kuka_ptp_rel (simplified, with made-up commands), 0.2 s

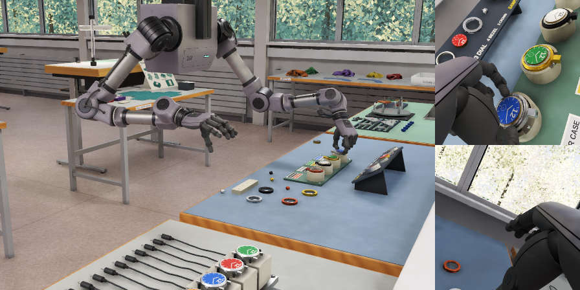R joints -42 22 135 -25 -22 55, 363 -300 190, 61 13 -78, 79 -16 59, 96, tips 15 -12 123, 26 105 124, 5 106 125, -16 106 122, -40 102 103. L joints 26 15 75 39 -79 -41, 577 313 43, -8 -2 -100, -77 63 5, 26, tips 15 -20 108, 24 -77 112, 5 -44 68, -11 -40 60, -27 -38 55. Torso joints 547. Base. Camera 1129 -1619 563, -49 83 -24, 86 51 1

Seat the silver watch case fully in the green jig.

L: GRIP(11.0)
L: SET_middle({middle_x 0.0, middle_y -0.1, middle_z -1.8})
L: SET_ring({ring_x 0.0, ring_y 0.0, ring_z -1.8})
L: SET_little({little_x 0.0, little_y 0.0, little_z -1.0})
